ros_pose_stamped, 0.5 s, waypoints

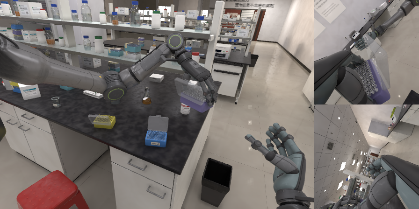R 840 -13 365, -14 92 37, 99 16 0, 108, tips 18 -7 148, 25 118 149, 5 118 149, -15 119 145, -32 115 126. L 767 264 360, 13 -9 -99, -38 92 -14, 114, tips 17 12 147, 25 -128 147, 5 -124 149, -15 -124 145, -33 -119 125. Camera 388 -292 669, 31 83 -47, 95 -32 4
right_pose: {position: {x: 0.8399, y: -0.0127, z: 0.3649}, orientation: {x: -0.364, y: -0.425, z: -0.538, w: 0.630}}
right_gripper: {position: 0.1076}
right_thumb: {thumb_x: 0.0179, thumb_y: -0.0071, thumb_z: 0.1478}
right_index: {index_x: 0.0250, index_y: 0.1184, index_z: 0.1491}
right_middle: {middle_x: 0.0048, middle_y: 0.1182, middle_z: 0.1491}
right_ring: {ring_x: -0.0149, ring_y: 0.1195, ring_z: 0.1447}
right_little: {little_x: -0.0325, little_y: 0.1147, little_z: 0.1265}
left_pose: {position: {x: 0.7671, y: 0.2636, z: 0.3595}, orientation: {x: -0.198, y: 0.977, z: -0.058, w: 0.056}}
left_gripper: {position: 0.1142}
left_thumb: {thumb_x: 0.0170, thumb_y: 0.0120, thumb_z: 0.1465}
left_index: {index_x: 0.0251, index_y: -0.1277, index_z: 0.1468}
left_middle: {middle_x: 0.0049, middle_y: -0.1235, middle_z: 0.1488}
left_ring: {ring_x: -0.0148, ring_y: -0.1239, ring_z: 0.1450}
left_little: {little_x: -0.0330, little_y: -0.1189, little_z: 0.1246}

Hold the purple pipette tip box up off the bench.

right_pose: {position: {x: 0.8400, y: -0.0133, z: 0.3650}, orientation: {x: -0.364, y: -0.426, z: -0.538, w: 0.630}}
right_gripper: {position: 0.1079}
right_thumb: {thumb_x: 0.0179, thumb_y: -0.0073, thumb_z: 0.1476}
right_index: {index_x: 0.0250, index_y: 0.1190, index_z: 0.1490}
right_middle: {middle_x: 0.0047, middle_y: 0.1183, middle_z: 0.1491}
right_ring: {ring_x: -0.0149, ring_y: 0.1201, ring_z: 0.1447}
right_little: {little_x: -0.0335, little_y: 0.1187, little_z: 0.1241}
left_pose: {position: {x: 0.8078, y: 0.1356, z: 0.3762}, orientation: {x: -0.084, y: 0.993, z: -0.065, w: 0.050}}
left_gripper: {position: 0.1048}
left_thumb: {thumb_x: 0.0170, thumb_y: -0.0213, thumb_z: 0.1507}
left_index: {index_x: 0.0243, index_y: -0.0990, index_z: 0.1527}
left_middle: {middle_x: 0.0046, middle_y: -0.1143, middle_z: 0.1496}
left_ring: {ring_x: -0.0147, ring_y: -0.1162, ring_z: 0.1467}
left_little: {little_x: -0.0335, little_y: -0.1206, little_z: 0.1242}
